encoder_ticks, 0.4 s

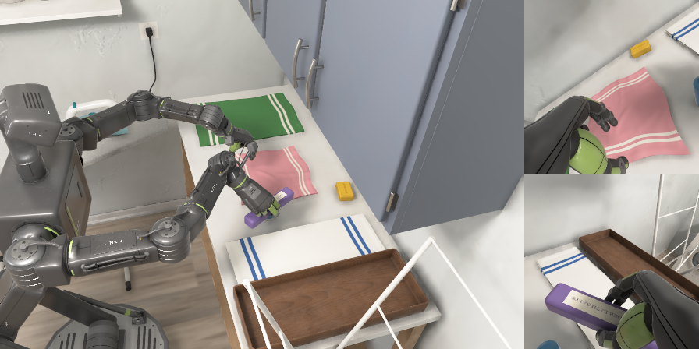R joints 91 -2 -89 63 47 -89 125, 640 48 165, 34 26 -90, 62 -79 0, 34, tips 15 19 124, 23 69 125, 6 68 125, -10 42 57, -22 42 51. L joints 77 52 -68 94 51 -83 58, 584 306 147, 0 0 -100, -95 -33 0, 46, tips 15 -16 124, 24 -77 126, 6 -77 125, -10 -40 66, -21 -39 59. Torso joints 426. Base. Camera 451 -924 1228, 12 72 -68, 99 -13 4
3082,2025,1036,2763,2578,1036,3473,34,15,19,124,23,69,125,6,68,125,-10,42,57,-22,42,51,2921,2634,1279,3121,2630,1109,2708,46,15,-16,124,24,-77,126,6,-77,125,-10,-40,66,-21,-39,59,426,0,0,2048

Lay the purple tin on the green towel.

3082,2023,1036,2758,2579,1038,3471,20,17,47,117,23,57,122,5,57,121,-10,43,56,-21,41,52,2920,2634,1278,3118,2630,1111,2706,47,15,-16,124,23,-77,126,6,-78,125,-10,-41,66,-21,-39,59,426,39,1,2133
